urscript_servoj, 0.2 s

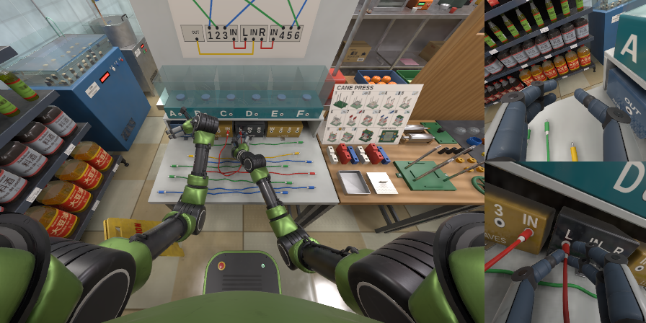R joints -22 10 95 24 -40 51, 710 8 873, 99 -1 -15, 5 -91 42, 5, tips 0 -9 146, 12 19 147, -12 8 145. L joints -10 25 100 -41 -83 129, 648 321 966, 7 91 -41, 90 -23 -37, 26, tips 0 22 146, 12 -21 147, -12 -21 147. Torso joints 508. Base. Head 0 55. Camera 106 0 1503, 57 0 -82, 0 -100 0
servoj([-0.3864, 0.1754, 1.6505, 0.4134, -0.7042, 0.8878]) # right
rq_move(244) # right
set_thumb([0.000, -0.009, 0.146]) # right
set_index([0.012, 0.019, 0.147]) # right
set_middle([-0.012, 0.008, 0.145]) # right
servoj([-0.1755, 0.4280, 1.7375, -0.7125, -1.4455, 2.2511]) # left
rq_move(202) # left
set_thumb([0.000, 0.022, 0.146]) # left
set_index([0.012, -0.021, 0.147]) # left
set_middle([-0.012, -0.021, 0.147]) # left
set_torso([0.508])
set_base([0.000, 0.000, 0.0000])
set_head([-0.0016, 0.9584])

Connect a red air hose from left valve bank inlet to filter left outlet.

servoj([-0.3975, 0.2022, 1.6528, 0.3639, -0.7387, 1.0268]) # right
rq_move(255) # right
set_thumb([0.000, 0.001, 0.141]) # right
set_middle([-0.012, -0.012, 0.134]) # right
servoj([-0.1753, 0.4285, 1.7363, -0.7123, -1.4449, 2.2514]) # left
set_thumb([0.000, 0.023, 0.146]) # left
set_base([0.000, 0.000, -0.0001])
